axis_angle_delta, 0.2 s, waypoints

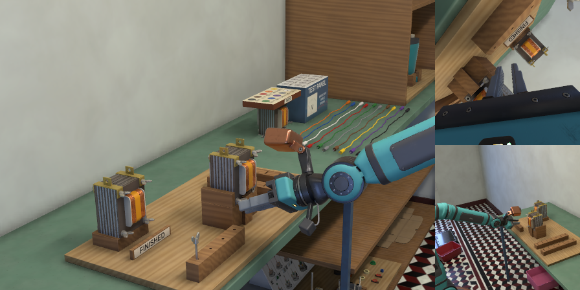R 673 246 113, 87 33 -38, -9 84 54, 16. Base. Camera -61 1214 653, 61 -73 -31, -77 -64 -3

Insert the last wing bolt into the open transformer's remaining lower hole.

position: -0.2 1.4 0.6; rotation: -0.84 0.19 0.52 11.7
base: 0.0 0.0 0.0
